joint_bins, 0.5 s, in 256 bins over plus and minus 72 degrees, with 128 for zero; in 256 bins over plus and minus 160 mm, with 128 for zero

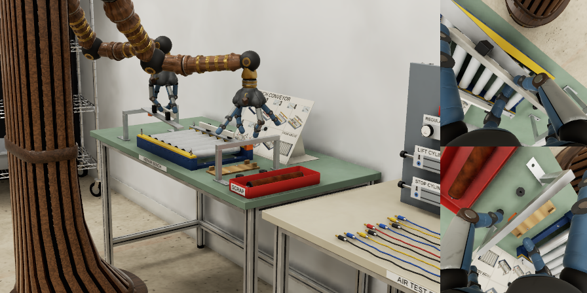R joints -41 46 91 100 -47 -96 -148, 604 -394 984, 0 0 -100, 0 100 0, 67, tips 0 -43 179, 146 0 158, 0 43 179, -146 0 157. L joints 51 49 -105 120 48 -99 61, 492 97 1013, 0 0 -100, -99 17 0, 5, tips 0 13 178, 141 0 161, 0 -11 178, -141 0 162. Torso joints 581. Base. Camera -933 -2466 1568, 54 80 -24, 83 -56 0

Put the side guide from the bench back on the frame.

128 128 128 128 128 128 128 88 128 128 128 128 128 128 128 128 128 128 128 128 119 117 126 117 117 132 145 0 128 128 128 128 128 128 128 128 128 128 128 128 128 128 128 128
